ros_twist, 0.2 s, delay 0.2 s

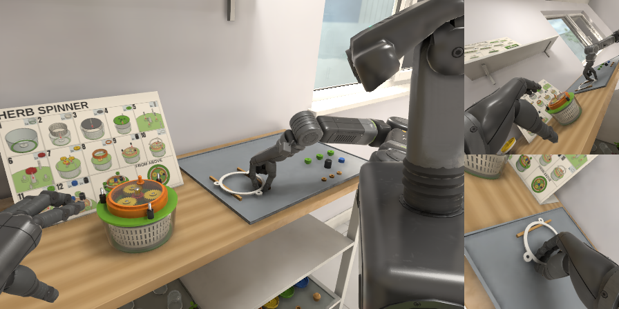R 355 -379 24, 0 0 -100, 99 -15 0, 5, tips 15 36 125, 24 56 126, 6 56 125, -10 41 65, -21 39 59. L 503 157 181, 15 -75 -64, -12 63 -77, 96, tips 15 12 123, 21 -106 124, 4 -106 125, -13 -107 122, -28 -104 102. Base. Camera 182 385 467, 30 -86 -40, -94 -34 2

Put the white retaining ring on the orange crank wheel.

right_twist: {linear: {x: -0.004, y: 0.003, z: 0.041}, angular: {x: 0.00, y: 0.00, z: 0.00}}
right_gripper: {position: 0.000}
right_thumb: {thumb_x: 0.001, thumb_y: 0.001, thumb_z: 0.006}
right_index: {index_x: -0.001, index_y: -0.006, index_z: 0.000}
right_middle: {middle_x: 0.003, middle_y: -0.006, middle_z: 0.006}
right_ring: {ring_x: 0.000, ring_y: 0.000, ring_z: -0.011}
right_little: {little_x: 0.000, little_y: 0.000, little_z: 0.000}
left_twist: {linear: {x: 0.000, y: 0.000, z: 0.000}, angular: {x: 0.00, y: 0.00, z: 0.00}}
left_gripper: {position: 0.096}
left_thumb: {thumb_x: 0.000, thumb_y: 0.000, thumb_z: 0.000}
left_index: {index_x: 0.000, index_y: 0.000, index_z: 0.000}
left_middle: {middle_x: 0.000, middle_y: 0.000, middle_z: 0.000}
left_ring: {ring_x: 0.000, ring_y: 0.000, ring_z: 0.000}
left_little: {little_x: 0.000, little_y: 0.000, little_z: 0.000}
cmd_vel: {linear: {x: 0.000, y: 0.000}, angular: {z: 0.00}}
